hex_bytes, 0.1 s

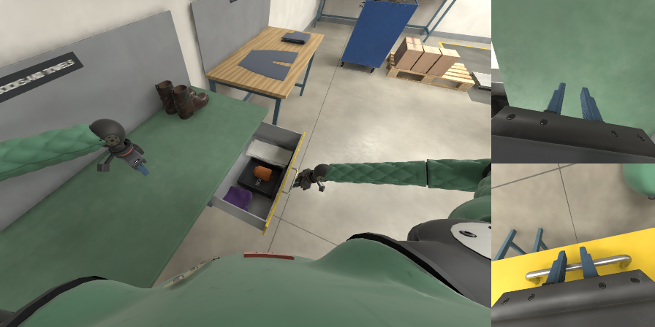R 290 858 471, -41 89 21, -44 0 -90, 26. L -426 566 373, 0 100 0, -83 0 56, 30. Base. Head -8 54. Camera 917, 0 81 58, 100 0 0

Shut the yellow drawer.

7257FC86A800800800C41800806804800800800BA9800800800800800
